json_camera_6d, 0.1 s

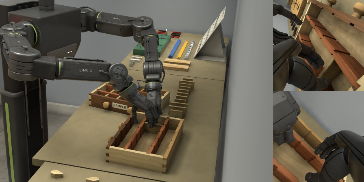R 25 108 1380, -2 92 38, 98 9 -17, 39, tips 13 14 104, 18 65 106, 3 65 105, -10 65 103, -23 67 91. L 69 118 1487, 28 93 24, 32 -32 89, 25, tips 13 -21 104, 19 -58 106, 6 -58 105, -8 -35 50, -18 -34 45. Base. Camera 720, 4 -93 -38
{"right": {"position": [0.025, 0.108, 1.380], "rotation": [0.196, -0.372, 0.907, 0.980, 0.092, -0.174], "gripper": 0.039, "thumb": [0.013, 0.014, 0.104], "index": [0.018, 0.065, 0.106], "middle": [0.003, 0.065, 0.105], "ring": [-0.010, 0.065, 0.103], "little": [-0.023, 0.067, 0.091]}, "left": {"position": [0.069, 0.118, 1.487], "rotation": [-0.906, 0.177, 0.385, 0.316, -0.323, 0.892], "gripper": 0.025, "thumb": [0.013, -0.021, 0.104], "index": [0.019, -0.058, 0.106], "middle": [0.006, -0.058, 0.105], "ring": [-0.008, -0.035, 0.050], "little": [-0.018, -0.034, 0.045]}, "base": [0.000, 0.000, 0.000]}

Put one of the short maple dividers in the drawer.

{"right": {"position": [0.025, 0.108, 1.380], "rotation": [0.196, -0.370, 0.908, 0.980, 0.092, -0.174], "gripper": 0.039, "thumb": [0.012, 0.014, 0.104], "index": [0.018, 0.065, 0.106], "middle": [0.003, 0.064, 0.105], "ring": [-0.010, 0.066, 0.103], "little": [-0.023, 0.067, 0.091]}, "left": {"position": [0.076, 0.081, 1.491], "rotation": [-0.906, 0.176, 0.385, 0.317, -0.323, 0.892], "gripper": 0.027, "thumb": [0.013, -0.019, 0.105], "index": [0.019, -0.060, 0.106], "middle": [0.005, -0.059, 0.105], "ring": [-0.008, -0.034, 0.052], "little": [-0.018, -0.034, 0.047]}, "base": [0.000, 0.000, 0.000]}
